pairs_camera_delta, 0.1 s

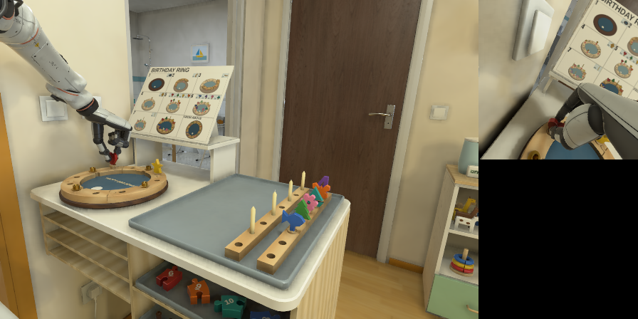R -456 -13 989, -9 93 35, 56 -24 79, 0, tips 22 53 176, 23 79 178, 9 64 89, -14 61 79, -31 60 72. Base. Camera 326, 4 -97 -24

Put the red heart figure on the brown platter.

position x=-1 y=+4 z=+1 thumb thumb_x=+1 thumb_y=+8 thumb_z=-2 index index_x=+1 index_y=-8 index_z=-3 middle middle_x=+0 middle_y=-1 middle_z=+0 ring ring_x=+0 ring_y=+0 ring_z=+0 little little_x=+1 little_y=+0 little_z=+0 | base forward=+0 left=+0 turn_left=+0.0
